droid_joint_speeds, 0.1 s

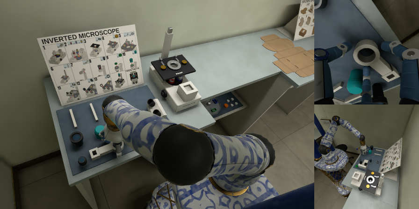R joints -91 52 -58 113 59 51 -108, 352 312 30, 0 0 -100, -31 95 0, 66, tips 0 -41 146, 35 20 146, -36 21 146. Torso joints 578. Base. Camera 11 409 754, 50 -37 -78, -44 -89 14

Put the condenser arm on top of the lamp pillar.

[0.01, 0.01, 0.01, 0.00, 0.01, -0.01, 0.00, 0.54, 0.000, 0.000, 0.000, 0.000, 0.000, 0.000, 0.000, 0.000, 0.000, 0.000, 0.000, 0.000, 0.00]
